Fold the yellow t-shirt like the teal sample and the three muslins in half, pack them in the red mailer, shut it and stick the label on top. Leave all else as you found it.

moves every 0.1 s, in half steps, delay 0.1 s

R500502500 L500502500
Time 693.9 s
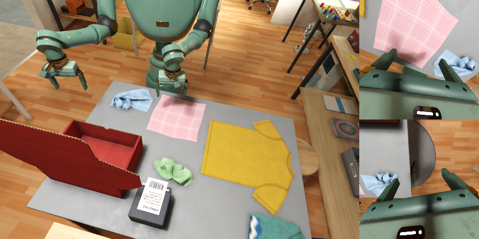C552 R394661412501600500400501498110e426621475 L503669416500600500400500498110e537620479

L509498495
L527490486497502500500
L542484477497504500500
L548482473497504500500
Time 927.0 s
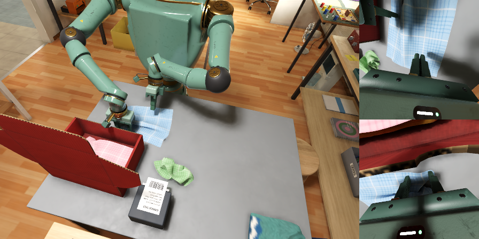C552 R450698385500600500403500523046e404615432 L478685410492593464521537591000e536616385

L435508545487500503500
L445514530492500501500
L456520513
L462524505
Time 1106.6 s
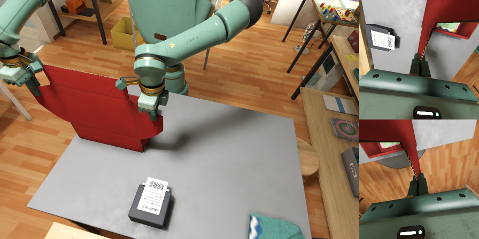C552 R387632375500600500479500402003e395569446 L490632352500600500522500598002e549559389

hold
hold
hold
R502502507500510500500 L501502506500490500500e501484498
R503502513500520500500 L503502513500480500500
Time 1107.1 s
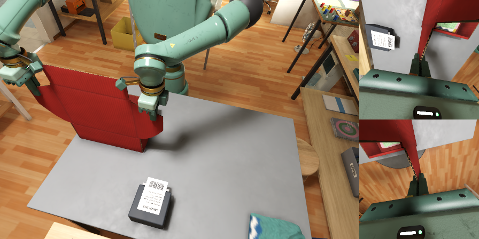C552 R388632375500600500476500403003e394570447 L490632353500600500519500598003e549558388

R504500517500526500500 L500502518500472500500
R508500519501530498500 L501502521500470500500
R510500519501532498500e478488518 L501502521500468500500
R512500517501532498500e482486516 L501502521500466500500
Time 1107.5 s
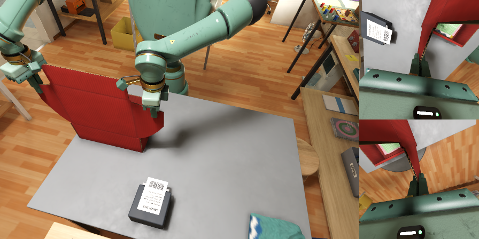C552 R389632379500600500456499410003e389569451 L490632357500600499497501600003e551555388

R512500517501532498500e483488514 L498502522501466498500
R513500516500534500500 L496500520501468498500
R514500517500534500500 L495500522501468498500
R516500516500532500500 L493502521500468500500
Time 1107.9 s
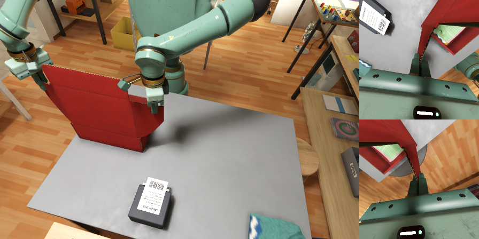C552 R391632382500600500435499424003e385568454 L490632361500600500473500596003e551553388

R516502516500532500500 L492502522500468500500
R517500514500532500500 L491500521500466500500
R518500512501532498500 L489502520503466500500
R518500512501532498500 L488502518503468500500
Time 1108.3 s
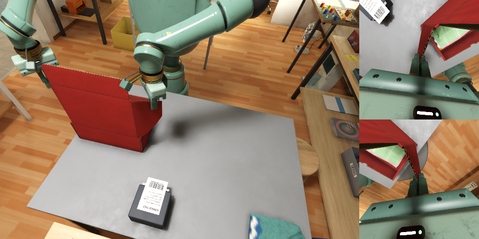C552 R394632385500600500419500442003e383567456 L488632365500600500450500587003e550551388

R518500510500532500500 L488502518500468500500
R519500508500532500500 L488502518500468500500
R519500508500530500500 L487500515500470500500
R516500506500526500500 L487500513500474500500
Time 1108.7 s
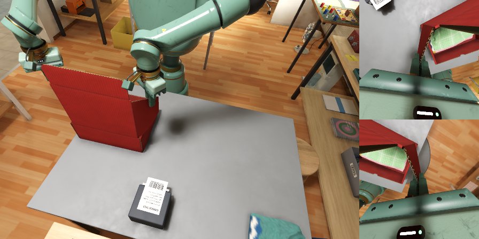C552 R398632387500600500407500463003e382566457 L485632368500600500431500572003e548549389

R510502503500516500500 L491502508500484500500
L497502503
hold
hold
hold
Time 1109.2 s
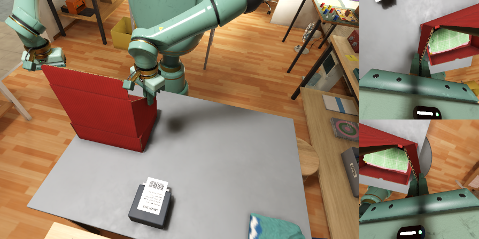C552 R399632388500600500405500469003e382566457 L484632369500600500426500567003e547548389

R510500503500514500500 L492502506500486500500
R519500505500528500500 L485502511500474500500e479480503
R520500504500532500500 L484502513500468500500e479482503
R520500504498530499500 L483502512500468500500e479486503
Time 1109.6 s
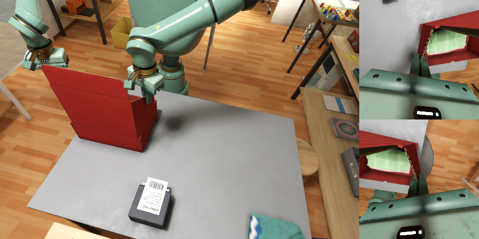C552 R402632388500600500401500485003e382565457 L482632371500600500416500555003e544546389

R522500502498532499500 L481502510500468500500
R521500499500532500500 L481502510500468500500
R523500498500532500500 L481502510500468500500
R521502499499530502500 L482502509500470500500
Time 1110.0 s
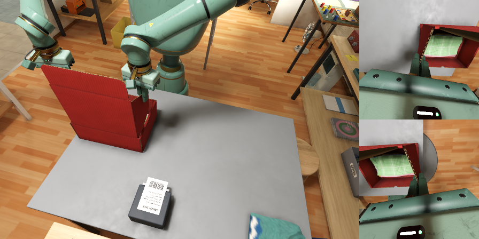C552 R407632388500600500400500510003e383564456 L478632373500600500405500533003e540545390

R520504504494528501500 L484504510496472502500
R519506508492524501500 L487508515493476502500
R515508513487518503500 L491510521489482504500
R513512519483514502500e487496510 L495514525485486506500e504492501
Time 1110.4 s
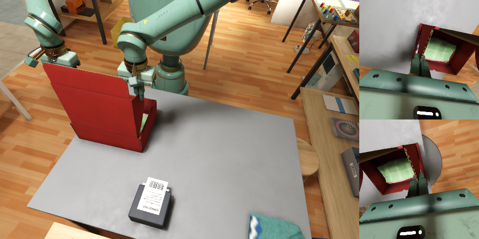C552 R410633390498600494404500528003e382564457 L475633376499600494401500515003e537542391

R509516523479508503500 L500518526481492505500e507502498
R507518526478502505500 L504520527478498505500e507502498
R506522528478500505500 L506522528478500505500e503498500
R507522526479500503500 L507522526481500505500e498504499
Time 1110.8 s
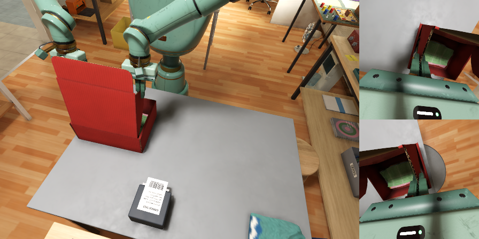C552 R412637395495597478405502531003e376566465 L476637381495597478401498511003e537543391

R505524525479500506500e488500521 L507524526481500505500e500516497
R507524524479500506500e485512531 L505526525481500505500e496518499
R505524522481500505500 L505526522481500505500e493524499
R503522518485500503500 L503524518483500504500e503530497
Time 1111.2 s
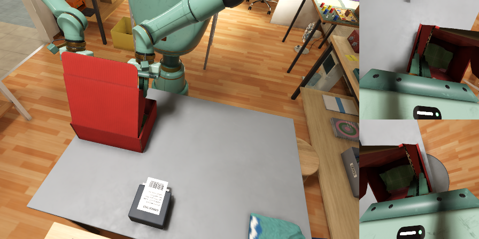C552 R413642400492592462405504531003e372570473 L477641386492592462401496512003e536548391

R502514510492498504500 L503516513492500504500e508520496
R502506504499500502500
hold
hold
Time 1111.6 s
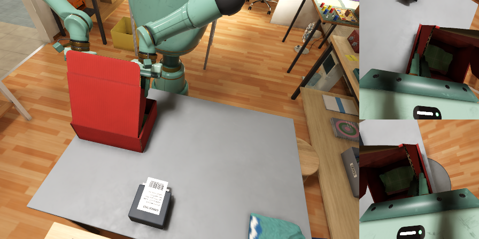C552 R414643401491590458405505530003e372571475 L477643387491590458401496512003e536551390

hold
R502512507493500502500 L501514508493500502500e504516498
R503520513486500504500 L503522515486500504500e504536498
R503524515483500504500 L504526517483500504500e506548499
R503524515483500504500 L503526515485500503500e507550501
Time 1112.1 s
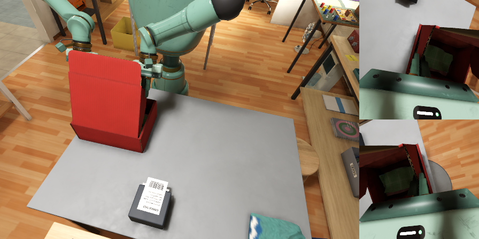C552 R414646403490587452405505530003e371575478 L477645389490587452401495512003e536558390

R503524515483500504500 L503528515485500503500e509552502
R503526513483500504500 L503528513485500506500e508556506
R503526513483500504500 L503528513483502504500e509556508
R501526514485500506500 L505528512485502503500e510558510
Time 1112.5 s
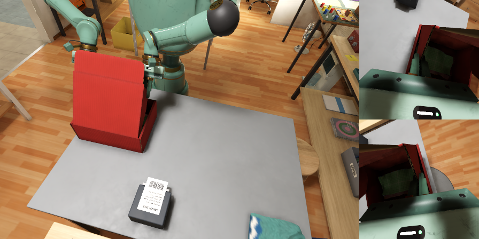C552 R414650406488580441404506529003e371579482 L478650392488580442401494513003e537568391

R500526513484498507500 L507528511483502502500e513560513
R500528510484498507500 L505530509483504502500e514560517
R498528509485498509500 L506530508482504500500e515558520
R498526509485496509500 L508530509483504499500e515554520
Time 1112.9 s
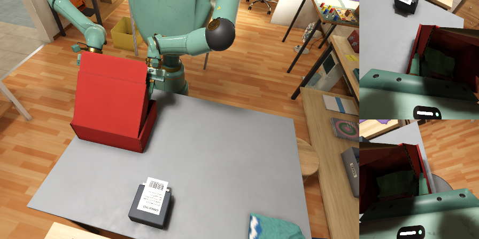C552 R415656408485569430404506526003e372587487 L479656394485570430401495516003e539585396

R498524509488496508500 L508528506486504499500e513546519
R498522506489498507500 L506524505486504499500e512536517
R499520504491500505500 L505522504488502498500e509528515
R499516504493500505500 L503518503492502501500e508522512
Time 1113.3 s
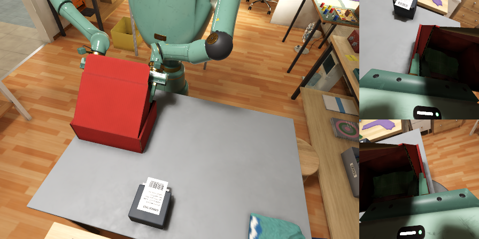C552 R414661410483561422403503523003e374591489 L480660395483561423402497519003e540595400

R500510503497500503500 L503512503
L502506501500500500500
hold
hold
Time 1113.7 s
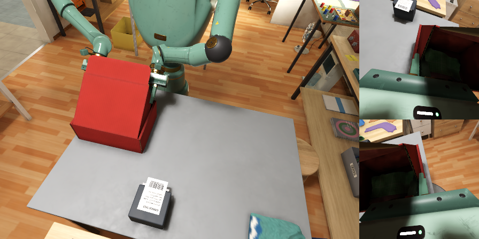C552 R414662410483558421403502523003e374592490 L480662396483559421402498520003e541596402

hold
L502504501500500500510
L502504501500500500506
hold
hold
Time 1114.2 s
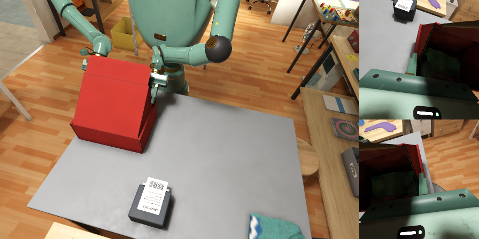C552 R414662410483559421403502523003e374592490 L480662396483559421402498520007e541597402

L500502500500500500508
hold
hold
hold
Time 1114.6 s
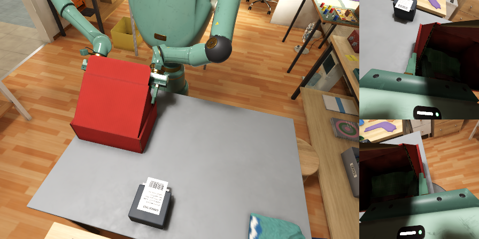C552 R414662410483559421403502523003e374592490 L480662396483559421402498520015e541597402

L502496507
L505486522e524518509
L509478533e536534519
L511474537500500500500e537540525
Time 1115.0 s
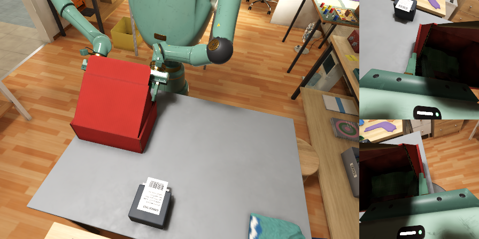C552 R414662410483559421403502523003e374592490 L481659400483559421402498520015e545601404

L513480529502506504503e541524513
L520492514501520511500e554490488
L526498500502528517500e564464472
L528498497502532520500e571454470
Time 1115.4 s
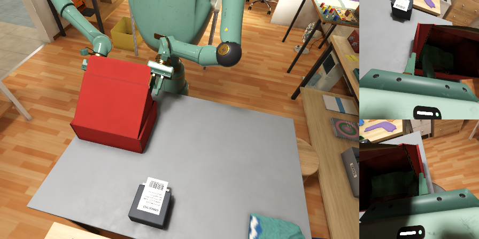C552 R414662410483559421403502523003e374592490 L485655404469558425406490531018e556600403

L527498502503532521500e572452476
L527498502503532521500e574452483
L523496501510526519503e571454489
L514494501522516518500e563460495
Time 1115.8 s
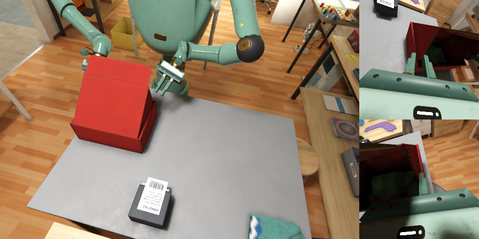C552 R414662410483559421403502523003e374592490 L490655404447555435416477549018e567593400

L504490501529508518504e558466501
L503488500529504518500e556468504
L504488501530504517500e555470509
L503490500530504517500e557474513
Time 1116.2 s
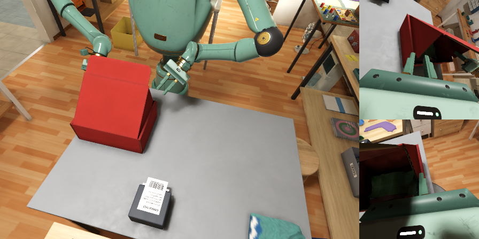C552 R414662410483559421403502523003e374592490 L492651404436559452424454545022e582585400

L503488500532504518500e554476516
L504488501532504518500e553476518
L504486501530506517503e550478521
L504486501530506517500e546482522
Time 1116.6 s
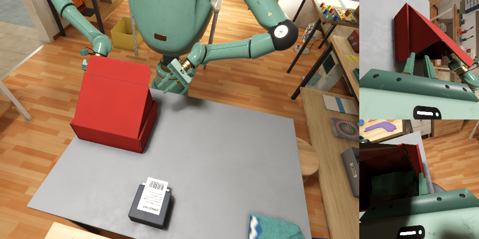C552 R414662410483559421403502523003e374592490 L492648405427560468432435535026e593581404

L504488501530504520500e542488524
L504488501530504520500e538490523
L504486501530504517500e533492522
L504484501532504518500e529494521
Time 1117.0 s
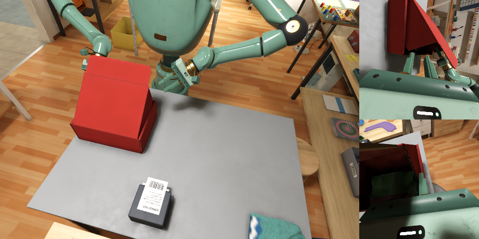C552 R414662410483559421403502523003e374592490 L493645405418555483442421520025e601580409

L500486500530504520503e520496516
L495488503529504518500e511498509
L491488505530506517500
L489488504532506518500
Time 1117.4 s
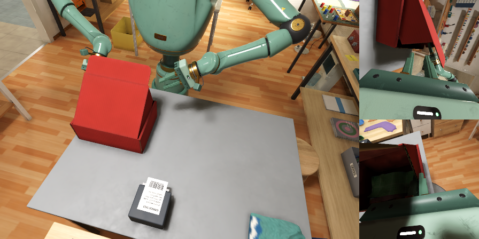C552 R414662410483559421403502523003e374592490 L492641405411546497454411502025e603581412

L488488505532504518500
L488488505529504518500
L488486505529504518500e494508498
L489486504532504518500e493506496
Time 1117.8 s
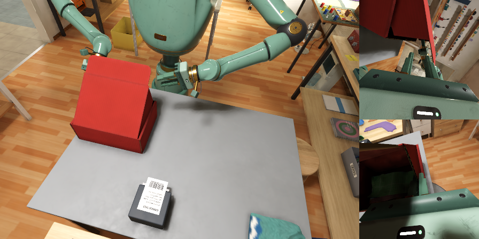C552 R414662410483559421403502523003e374592490 L490638406406533509466408482028e603585413

L490486502530504517500e491508498
L491486505530504517500e491510498
L489486504529504518500
L490486502529504518500
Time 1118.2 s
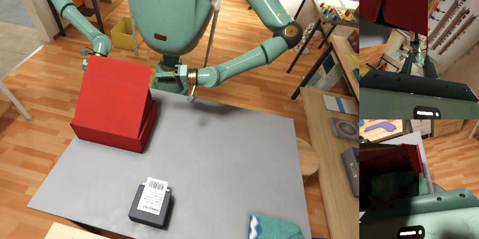C552 R414662410483559421403502523003e374592490 L488634407403517517477411461028e600588413

L490486502532504518500
L490486502532504518500
L493490502523502513500
L497496500511500506500
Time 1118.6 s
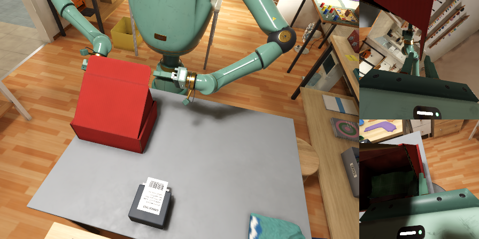C552 R414662410483559421403502523003e374592490 L486631407402501522487419443028e597592413

hold
hold
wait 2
L485502503
L469502503500500500495
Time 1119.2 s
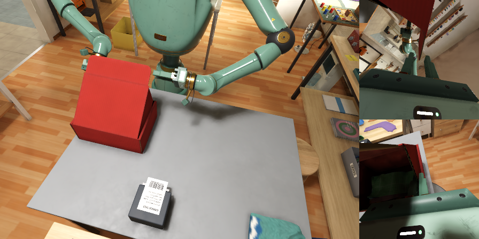C552 R414662410483559421403502523003e374592490 L484631408402500521487419442028e596593412

L463500504
L466500503
L480500502
hold
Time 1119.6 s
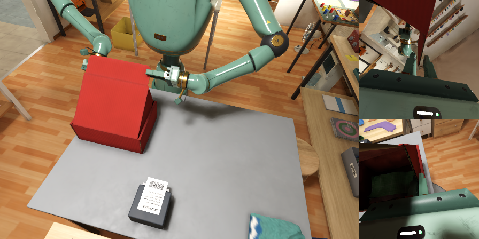C552 R414662410483559421403502523003e374592490 L478630408402500522487419442023e592595411

hold
L502504501500500500496
hold
L500502500500500500496
